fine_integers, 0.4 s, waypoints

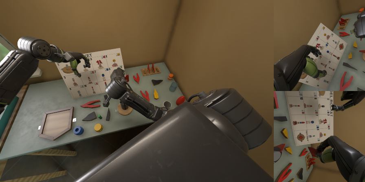R 446 -196 211, 18 -65 -74, 98 18 8, 0, tips 15 41 123, 22 52 125, 7 52 124, -11 42 56, -22 42 51. L 584 -21 274, 0 0 -100, -62 79 0, 62, tips 15 -8 125, 24 -85 126, 7 -85 126, -10 -40 66, -22 -39 60. Base. Camera 83 -40 675, 46 -31 -83, -56 -83 0
44609,-19564,21108,16116,18815,-5333,0,1538,4052,12347,2243,5248,12515,697,5151,12449,-1051,4234,5588,-2223,4228,5078,58418,-2110,27388,10214,-29674,-43,6195,1510,-818,12466,2410,-8508,12574,667,-8518,12573,-967,-4021,6580,-2162,-3868,5963,0,0,0

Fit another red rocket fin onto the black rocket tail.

40387,-11519,19459,18994,16543,-6575,0,1940,7552,10347,1884,3363,11552,411,3489,11418,-1052,4330,5589,-2169,4184,5106,58399,-2052,27381,10150,-29739,-18,6219,1508,-829,12468,2409,-8605,12567,661,-8608,12572,-968,-4021,6558,-2103,-3871,5911,-51,-34,-4
